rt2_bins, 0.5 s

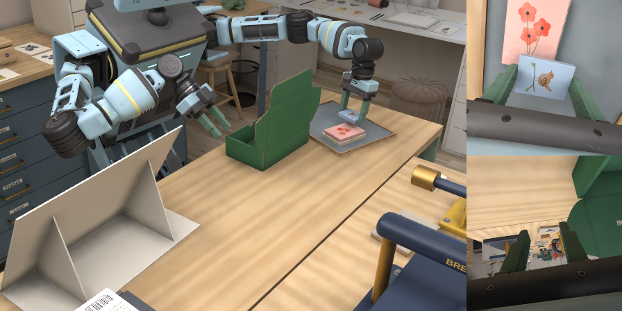R 549 -132 152, 69 24 -68, -32 95 0, 42. L 643 347 67, -4 -13 -99, -98 19 1, 71. Base. Camera 1446 -962 808, -61 60 -52, 70 72 0

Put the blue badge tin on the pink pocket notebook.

0 128 128 128 128 128 128 158 139 87 115 128 128 126 99 128 128 128
